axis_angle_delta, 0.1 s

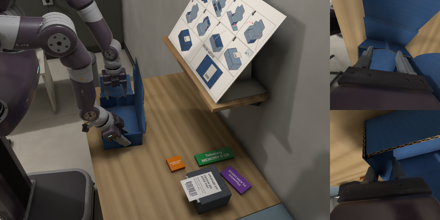R 450 -106 43, 50 11 -86, -6 99 9, 39. L 420 112 83, 0 0 -100, 99 11 0, 65. Base. Camera 461 -783 846, 14 71 -69, 99 -15 5

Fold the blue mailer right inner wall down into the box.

right position: 0.3 -0.5 -1.1; rotation: -0.98 -0.18 0.00 2.8; gripper: 3.0
left position: -0.1 0.0 -0.7; rotation: -0.15 0.99 -0.08 0.3; gripper: 6.5
base: 0.0 0.0 0.0
